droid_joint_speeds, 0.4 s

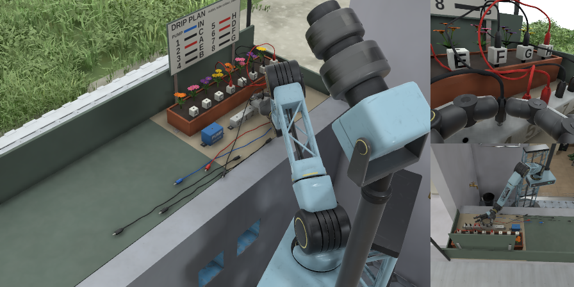R joints 49 56 -14 99 -10 -61 105, 585 -787 984, 65 -75 -9, -75 -66 1, 6, tips 0 -17 157, 30 109 170, 0 13 159, -30 100 175. Torso joints 516. Camera -88 957 2276, 36 -67 -65, -88 -47 0

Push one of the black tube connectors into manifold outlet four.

[0.00, 0.01, 0.00, 0.00, 0.00, -0.01, 0.00, 1.00, 0.000, 0.000, 0.000, 0.000, 0.000, 0.000, 0.000, 0.000, 0.000, 0.000, 0.000, 0.000, 0.000]
